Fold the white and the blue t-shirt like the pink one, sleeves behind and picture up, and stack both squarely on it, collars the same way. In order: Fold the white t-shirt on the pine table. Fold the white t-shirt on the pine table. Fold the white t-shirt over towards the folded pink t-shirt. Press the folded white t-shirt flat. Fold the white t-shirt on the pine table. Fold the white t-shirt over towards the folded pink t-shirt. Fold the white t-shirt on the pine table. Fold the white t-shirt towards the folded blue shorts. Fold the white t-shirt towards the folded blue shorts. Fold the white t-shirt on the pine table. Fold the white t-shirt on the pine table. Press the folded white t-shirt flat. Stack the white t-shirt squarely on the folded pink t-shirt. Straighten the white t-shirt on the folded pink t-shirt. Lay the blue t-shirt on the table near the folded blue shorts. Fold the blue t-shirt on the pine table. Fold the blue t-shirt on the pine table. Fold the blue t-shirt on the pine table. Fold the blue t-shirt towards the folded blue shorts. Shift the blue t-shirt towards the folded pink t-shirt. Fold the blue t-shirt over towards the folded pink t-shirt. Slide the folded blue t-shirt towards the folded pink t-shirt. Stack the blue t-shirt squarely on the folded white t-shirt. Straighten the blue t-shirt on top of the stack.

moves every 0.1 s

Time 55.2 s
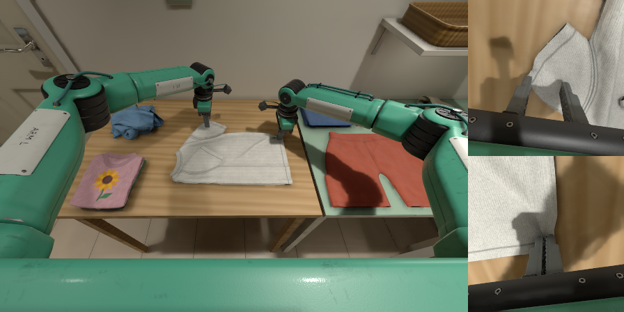C553 R549650387500600500497500600002e613576321 L473645403500600500503500400040e419565330 E500553

L501507494
L502509493
L502509493
L501506495
hold
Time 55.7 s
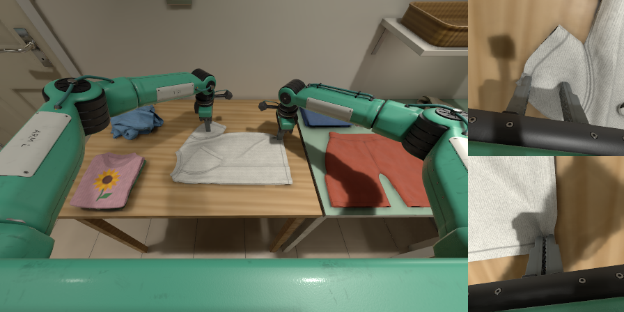C553 R549650387500600500497500600002e613576321 L474649400500600500503500400040e419566330 E500553

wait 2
L500500499
L500502499
L500503500
L500503500
L500503499
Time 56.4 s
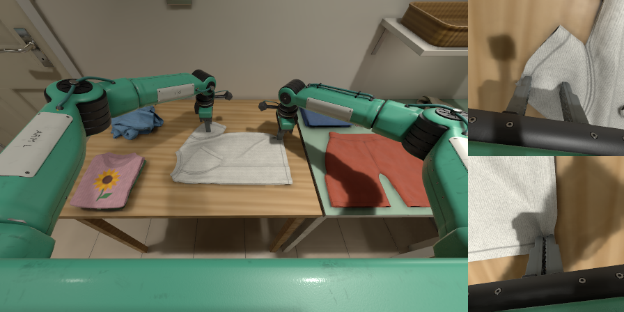C553 R549650387500600500497500600002e613576321 L474650401500600500503500400040e419567330 E500553

hold
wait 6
L500503499500500500495
hold
L499503499500500500497
hold
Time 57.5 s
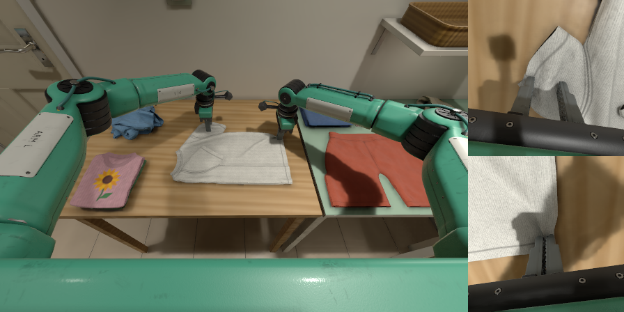C553 R549650388500600500497500600002e613576322 L474650401500600500503500400032e419567330 E500553

L499503498500500500497
R500503499
L500502499500500500497
R500502498
L499503499500500500497
